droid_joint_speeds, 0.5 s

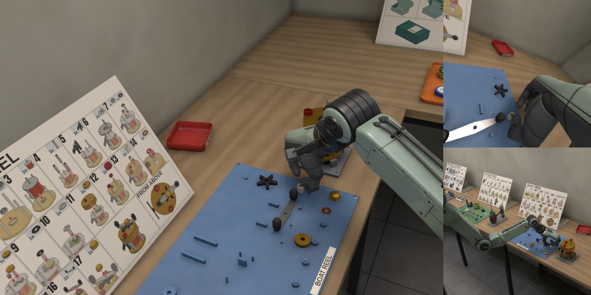R joints -5 23 84 -11 -71 17, 735 44 25, 0 0 -100, 98 -20 0, 8, tips 22 36 129, 24 74 131, 8 53 87, -13 48 78. Torso joints 623. Base. Camera 185 474 635, 73 -33 -60, -47 -88 -8

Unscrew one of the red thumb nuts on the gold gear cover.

[0.08, 0.06, 0.10, 0.06, -0.14, -0.11, 0.95, 0.000, 0.000, 0.000, 0.000, 0.000, 0.000, 0.000, 0.000, 0.002, 0.000, 0.000, 0.003, 0.000, 0.000, 0.000, 0.000]
